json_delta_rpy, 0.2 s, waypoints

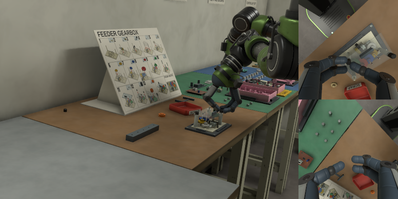R 403 -288 117, 0 0 -100, -71 71 0, 15, tips 0 -16 130, 12 15 131, -12 15 130. L 329 -35 51, 2 1 -100, 71 71 2, 4, tips 0 12 129, 12 -10 131, -12 -8 130. Base. Camera -87 1169 391, 48 -84 -25, -86 -51 9

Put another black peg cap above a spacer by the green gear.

{"right": {"position": {"x": 0.1, "y": 0.0, "z": 0.0}, "thumb": {"thumb_x": 0.0, "thumb_y": -0.2, "thumb_z": 0.5}, "index": {"index_x": 0.0, "index_y": -0.3, "index_z": 0.2}, "middle": {"middle_x": 0.0, "middle_y": -0.1, "middle_z": -0.1}}, "left": {"position": {"x": 0.0, "y": 0.0, "z": -0.7}, "grip": 0.08, "thumb": {"thumb_x": 0.0, "thumb_y": 4.1, "thumb_z": 0.0}, "index": {"index_x": 0.0, "index_y": -3.6, "index_z": 0.0}, "middle": {"middle_x": 0.0, "middle_y": -4.1, "middle_z": 0.0}}, "base": {"forward": 0.1, "left": -0.1, "turn_left": 0.0}}
